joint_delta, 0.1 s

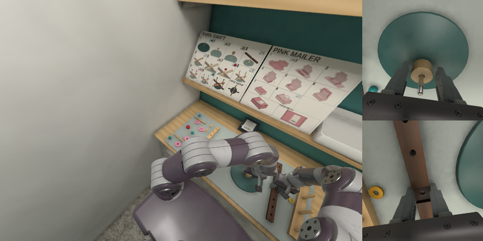R joints 4 53 21 79 0 27 -13, 504 -223 21, 0 0 -100, -15 99 0, 30. L joints -38 41 38 69 -21 27 73, 455 -70 54, 20 6 -98, -28 96 0, 52. Torso joints 800. Base. Camera -1 53 813, 47 46 -75, 70 -72 0

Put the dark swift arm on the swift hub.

R500504501498501498499471 L500500499500501501499508 B500500500
